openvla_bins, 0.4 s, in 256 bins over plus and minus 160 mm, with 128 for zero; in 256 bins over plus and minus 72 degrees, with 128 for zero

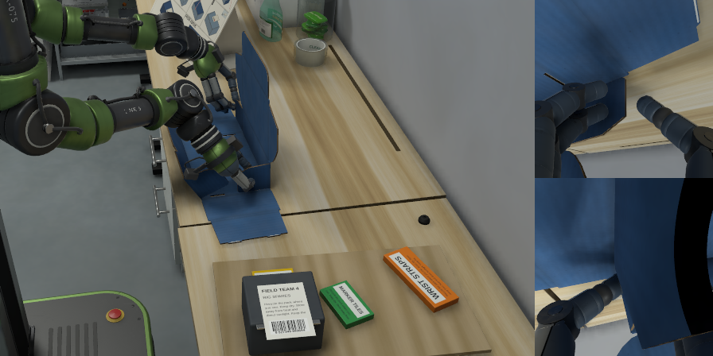R -38 4 1482, 47 43 77, -38 -69 62, 0, tips 0 -4 143, 12 9 146, -12 9 146. L -87 -186 1712, 47 78 42, 35 -60 72, 26, tips 0 21 145, 12 -23 146, -12 -21 146. Base. Camera 922, 3 -80 -60

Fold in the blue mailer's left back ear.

128 128 128 128 128 128 0 128 128 128 128 128 128 128 128 128 129 146 105 128 131 128 64 128 128 128 128 128 128 128 128 128 128 128 128
